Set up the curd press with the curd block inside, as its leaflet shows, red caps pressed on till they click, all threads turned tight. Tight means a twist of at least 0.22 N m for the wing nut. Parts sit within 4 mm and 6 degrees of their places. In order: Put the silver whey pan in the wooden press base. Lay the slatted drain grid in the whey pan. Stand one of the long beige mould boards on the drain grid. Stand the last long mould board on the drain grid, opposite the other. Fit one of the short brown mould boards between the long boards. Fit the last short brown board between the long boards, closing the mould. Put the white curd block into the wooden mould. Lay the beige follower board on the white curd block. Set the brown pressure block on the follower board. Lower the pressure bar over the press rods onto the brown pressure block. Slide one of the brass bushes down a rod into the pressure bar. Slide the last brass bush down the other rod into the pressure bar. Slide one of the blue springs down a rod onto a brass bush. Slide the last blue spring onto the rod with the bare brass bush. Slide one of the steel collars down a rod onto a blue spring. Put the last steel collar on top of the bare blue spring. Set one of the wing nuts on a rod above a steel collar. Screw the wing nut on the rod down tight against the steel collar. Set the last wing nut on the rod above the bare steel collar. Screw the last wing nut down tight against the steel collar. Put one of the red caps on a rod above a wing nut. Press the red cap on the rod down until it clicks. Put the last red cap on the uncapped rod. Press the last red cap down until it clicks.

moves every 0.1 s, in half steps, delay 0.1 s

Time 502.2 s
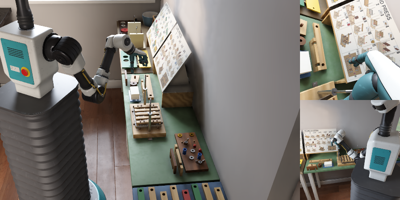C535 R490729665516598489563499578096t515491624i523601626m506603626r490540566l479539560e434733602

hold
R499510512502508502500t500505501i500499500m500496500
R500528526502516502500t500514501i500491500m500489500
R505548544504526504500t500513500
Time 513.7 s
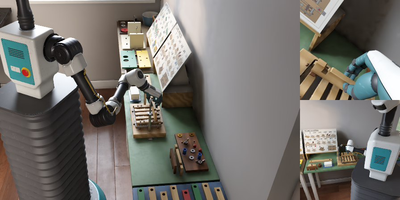C535 R512767628502600499599499514008t515535624i524557625m506557625r490543556l478542551e450732554

R498506500
R498496500
hold
hold
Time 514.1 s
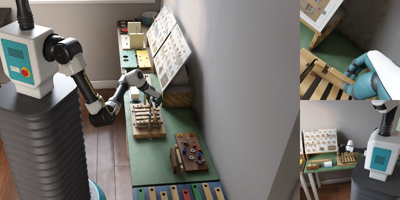C535 R512767628502600499599499514008t515535624i524557625m506557625r490543556l478542551e450732554

hold
Rt500511497
hold
R498494502
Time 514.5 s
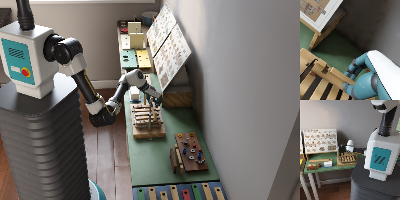C535 R512768628502600499599499514008t515535624i524557625m506557625r490543556l478542551e450732554

R498488502
R498482502
hold
hold
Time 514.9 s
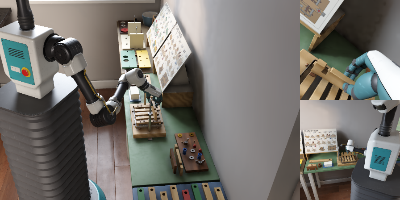C535 R512766628502600499599499514008t514535624i524557625m506557625r490543556l478542551e451732554

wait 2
R500498500
R500498500500502502500
R500500500
R498502500502502502500
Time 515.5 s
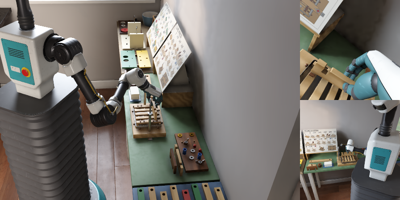C535 R512766628501600499599499513008t514535624i524557625m506557625r490543556l478542551e451731554

R498506500
R498506500
R498506500
R498506500
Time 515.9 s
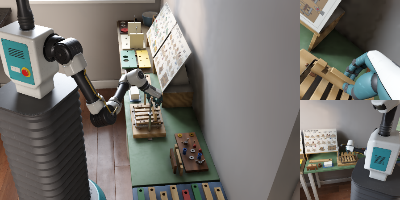C535 R513767628500600500599500513008t514535624i524557625m506557625r490543556l478542551e451731554

hold
R498496502
hold
hold
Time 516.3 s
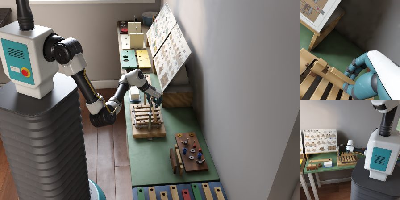C535 R512767628500600500599500513008t514535624i524557625m506557625r490543556l478542551e451732554

R498498500
hold
hold
R498488502
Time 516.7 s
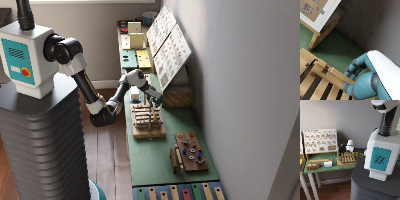C535 R512768628500600500599500513008t514535624i524557625m506557625r490543556l478542551e450732554

R498482502
hold
R498492500
hold
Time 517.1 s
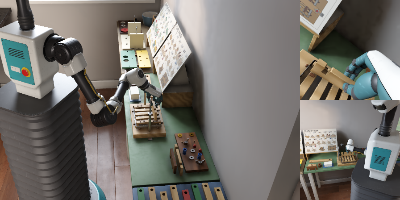C535 R512766628500600500599500513008t514535624i524557625m506557625r490543556l478542551e451731553

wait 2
R500498502
R500500502498500500500
R498504502
R498506500
R498508500
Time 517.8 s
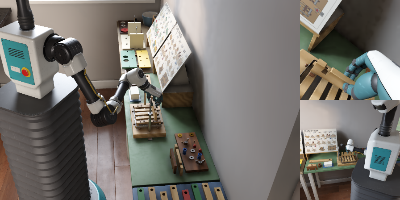C535 R513766628500600499599500513008t514535624i524557625m506557625r490543556l478542551e451731554

R498508500
R498506502
R498496500
R498496500
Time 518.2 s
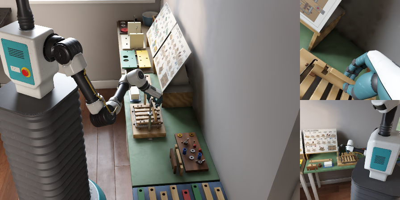C535 R513768628500600499599500513008t514535624i524557625m506557625r490543556l478542551e450732554

hold
hold
hold
hold
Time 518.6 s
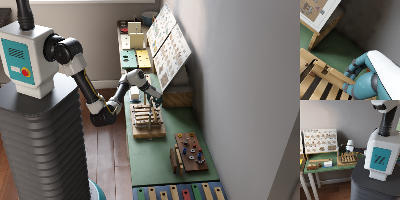C535 R513767628500600499599500513008t514535624i524557625m506557625r490543556l478542551e451732554

R498490502
R498484502
R500484502
hold
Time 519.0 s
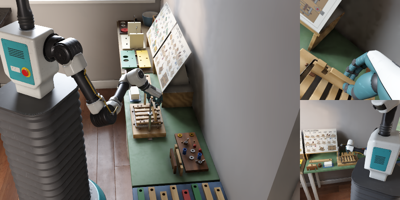C535 R513766628500600499599500513008t514535624i524557625m506557625r490543556l478542551e451731554

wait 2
R498498500
R498500502502500498500t502511497m499493496
R498504502
R496506500
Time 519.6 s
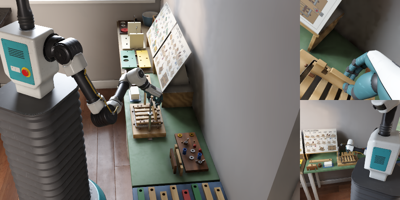C535 R513766628500600500599500513008t514534624i524557625m506557625r490543556l478542551e451731554

R496508500
R498508500
R498506502
hold
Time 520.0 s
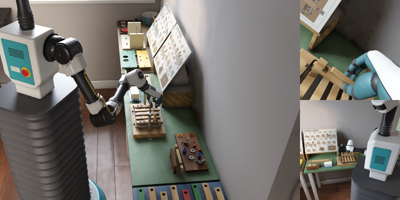C535 R513767628501600500599499513008t515534624i524557625m506556624r490543556l478542551e450732554

R498496502
hold
hold
R498498500t500512497m500495498
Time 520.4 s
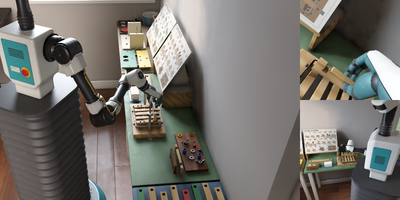C535 R513767628501600500599499513008t515534624i524557625m506556624r490543556l478542551e450732554

hold
hold
R498490502
R500484502
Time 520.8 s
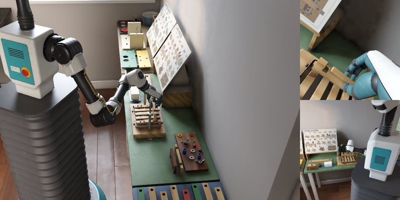C535 R513767628501600500599499513008t515534625i524557625m506557625r490543556l478542551e450732554

R500484502
hold
hold
hold
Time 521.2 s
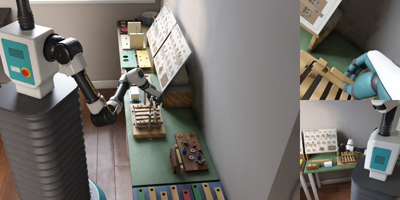C535 R513766628501600500599499513008t515534625i524557625m506557625r490543556l478542551e451731554

R498494502498498502500
R498494502496496504500
R498494502496496506500
R496496500496496506500
hold
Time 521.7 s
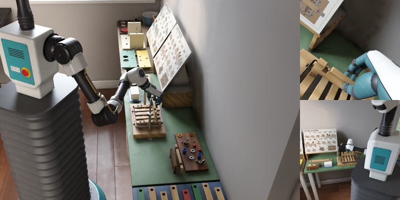C535 R513765628498600498599503515008t515534625i524557625m506557625r490543556l478542551e453730554

hold
hold
R498500502
R498502502
R498504500498500500500
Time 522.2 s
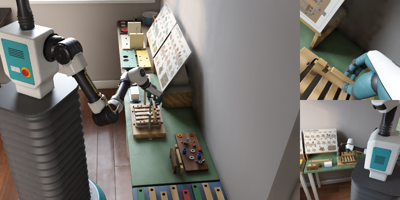C535 R512765628497600497599504516008t515534625i524557625m506557625r490543556l478542551e453730554

R496502500
hold
hold
R498498500
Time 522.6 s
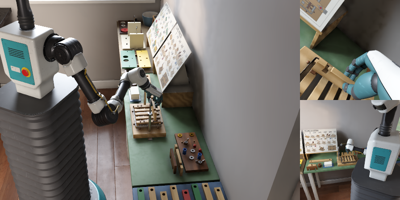C535 R512766628496600497599504516008t515534625i524557625m506557625r490543556l478542551e452731555

hold
Rt499512496
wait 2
R500498502
R502498502
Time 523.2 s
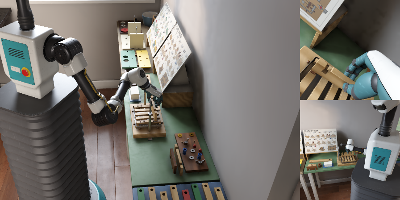C535 R512767628496600497599504516008t514535625i524557625m506557625r490543556l478542551e452731555

hold
hold
R498498500
hold
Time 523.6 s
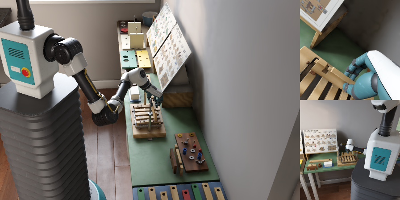C535 R513767628496600497599504516008t514535625i524557625m506557625r490543556l478542551e453731555

hold
hold
R498496502500500498500
hold
R496496502500502496500
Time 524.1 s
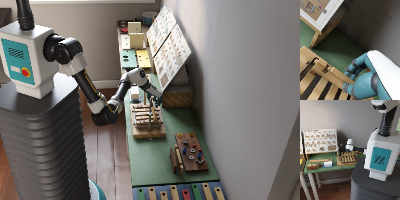C535 R513767628497600497599503516008t514535625i524557625m506557625r490543556l478542551e452731555

hold
hold
R498496502500500498500
hold
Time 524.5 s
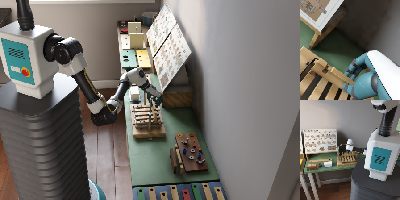C535 R512767628498600497599502515008t514535625i524557625m506557625r490543556l478542551e451732555

hold
hold
R498498500498502498500
R496502502
R496506502
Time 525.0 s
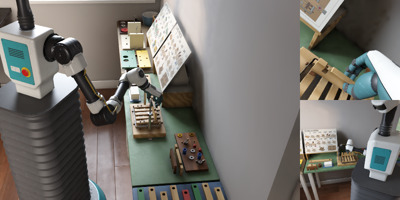C535 R512767628500600496599501514008t514535625i524557625m506557625r490543556l478542551e451732556

R498506502498500498500
R498504500
hold
hold
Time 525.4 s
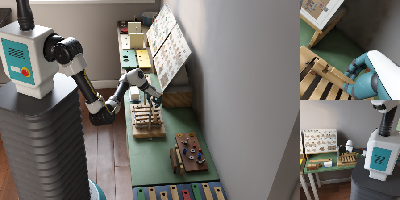C535 R512768628500600495599500514008t514535625i524557625m506557625r490543556l478542551e449733557

hold
Rt500506498i500498499m500497499
Rt501500500i500499500m500499500
Rt500498500i500502500m500502500
R498498502t500496500i500504500m500504500
Ri500505500m500505500
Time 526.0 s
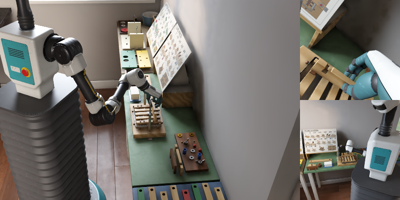C535 R512768628500600495599500514011t514533625i524559625m506558625r490543556l478542551e449733557

Ri500503500
Rr500499502l500499501
Rr500497503l500500503
Ri500501500r500499505l500499503
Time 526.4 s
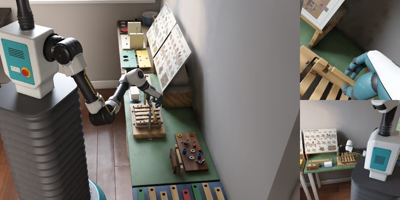C535 R512768628500600495599500514017t514530625i524562625m506563625r490542557l478541552e449733557

Rt501500500m500501500r500499503l501498506
Rr500501505
Rr500499505l500500503
Rr500499505l500500502
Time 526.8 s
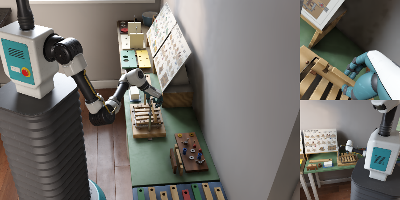C535 R512768628500600495599500514018t515530625i524563625m506563625r490541562l479539558e449733557

R498494500
R498478500
R504462498l501500501
R531456488502494500500
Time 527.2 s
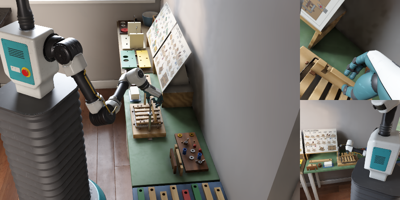C535 R512765628500600495599500514018t515530625i524563625m506564625r490540566l478539559e451732557

R560462476502488500500
R584470464502482500500
R595476459504478502500
R599476457504476502500
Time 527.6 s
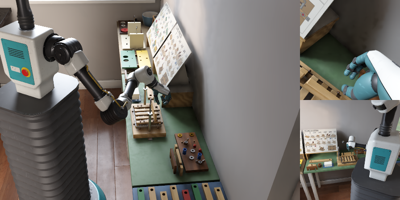C535 R528759622501600497597500525018t515530625i524563625m506564625r490540566l479539560e470714543

R597476459504478500500
R594476461504478500500
R584478466504480500500
R566480473502484500500
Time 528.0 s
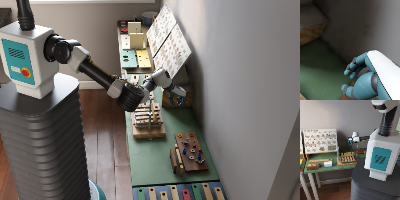C535 R545756615500600499593500538018t515530625i524563625m506564625r490540566l479539560e482692536

R545486483502490500500
R523492490
hold
hold
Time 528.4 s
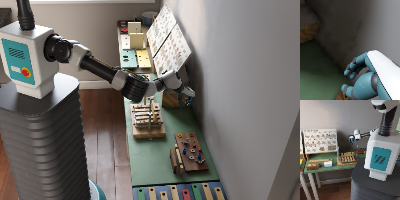C535 R553754612500600500590500543018t515530625i524563625m506564625r490540566l479539560e487680537

hold
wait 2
R496496498
hold
hold
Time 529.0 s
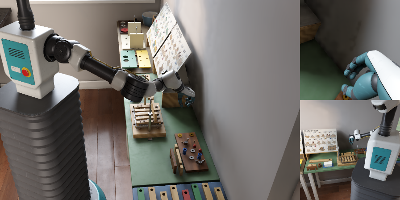C535 R553755612500600500590500543018t515530625i524563625m506564625r490540566l479539560e487680537

hold
B499502496
B495506484
R494494498 B490513466
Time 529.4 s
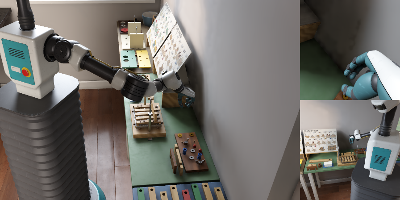C535 R553755610500600500591500542018t515530625i524563625m506564625r490540566l479539560e487680536

B486519450
B483523439
B481526433
B481526433
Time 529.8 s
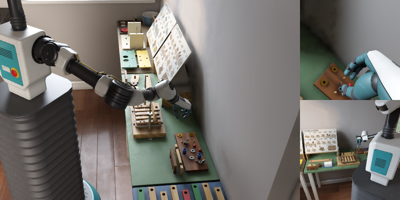C535 R544755581500600500596500528018t515530625i524563625m506564625r490540566l479539560e471678520

B483524438
B487519450
B490514464
B495507482
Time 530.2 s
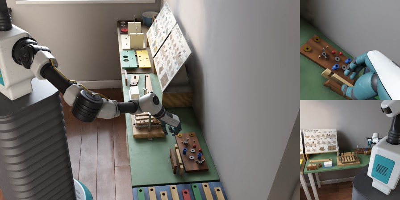C535 R529754550500600500599499512018t515530625i524563625m506564625r490540566l479539560e445679501

hold
hold
hold
hold
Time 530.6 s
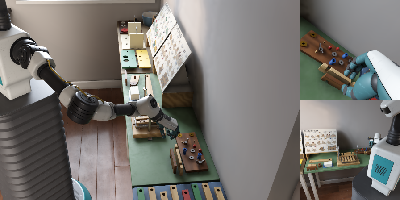C535 R528755547500600500599500510018t515530625i524563625m506564625r490540566l479539560e440679499

hold
hold
hold
hold
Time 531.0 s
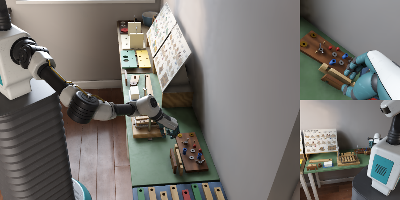C535 R527754547500600500599500510018t515530625i524563625m506564625r490540566l479539560e441679499

hold
R514500495
R530510492
R541530491
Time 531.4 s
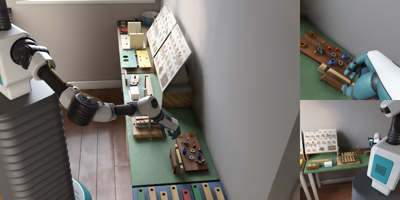C535 R529755546500600500599500510018t515530625i524563625m506564625r490540566l479539560e440681499

R547550491
R547562491
R544560493
R532546494
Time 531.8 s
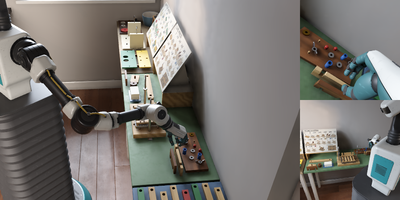C535 R539765544499600500599501510018t515530625i524563625m506564625r490540566l479539560e438704512

R520530497
R508512497
R502502498
hold
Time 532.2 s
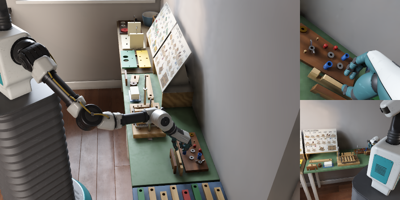C535 R543771544500600500599500511018t515530625i524563625m506564625r490540566l479539560e440710523

hold
hold
R498510500
R496526500
R496534500
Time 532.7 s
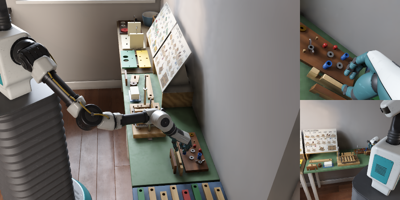C535 R543774543500600500599500510018t515530625i524563625m506564625r490540566l479539560e440711525

R498530500
R500524500
R500518502
R502512502
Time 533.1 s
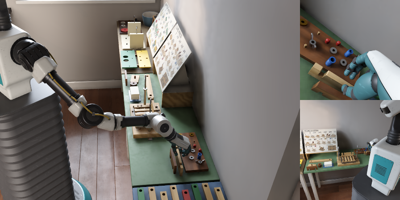C535 R543780543500600500599500510018t515530625i524563625m506564625r490540566l479539560e441713530

R502510502
R502508502
R502506502
R500502502
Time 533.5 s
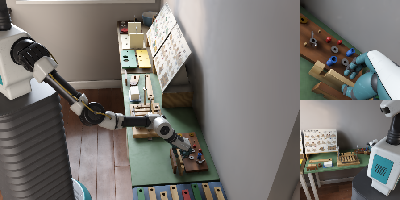C535 R544782544500600500599500510018t515530625i524563625m506564625r490540566l479539560e442713533

hold
hold
hold
Rt500506500i500496501m500495500
hold
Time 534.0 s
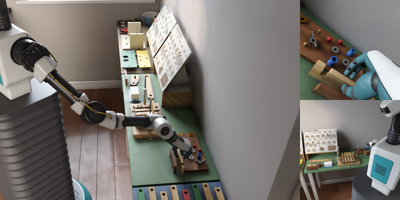C535 R545783544500600500599500510018t515530625i524563625m506563625r490540566l479539560e442713534

Ri500495500m500495500
Rt500503500i500493500m500495500
Rt500500499i500493500m500500499
Rt500506498i499498499m500498499
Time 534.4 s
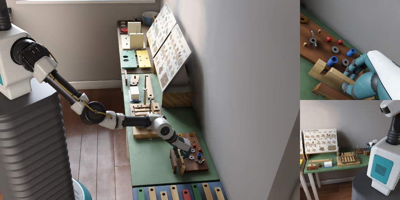C535 R545783544500600500599500510010t515534625i524558626m506558626r490540566l479539560e442713534

Rt501512496i499498498m500498498r500500498l500500498
Rt502516495i499497497m500495498r500500497
Rt502513496i499495498l501500497
Ri499494498m500494498r500500497
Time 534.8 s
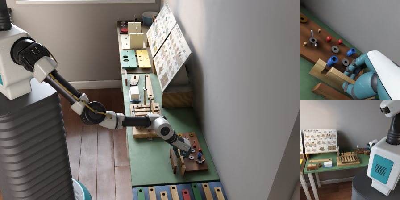C535 R545783544500600500599500510008t515536624i524559626m506559625r490540564l479539558e442713534

Rt501511497r500500497l501500498
Rr500500497l500500498
hold
Rr500500497l500500498
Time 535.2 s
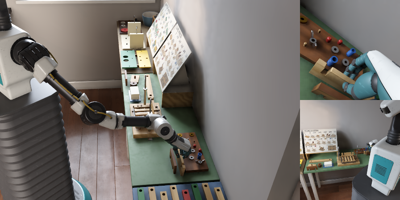C535 R545783544500600500599500510008t515536624i524558626m507558625r490540561l479539555e442713534

hold
R496494500r500501497l500501498
R496492500
hold
R498494500m499494497r499501499l500501498
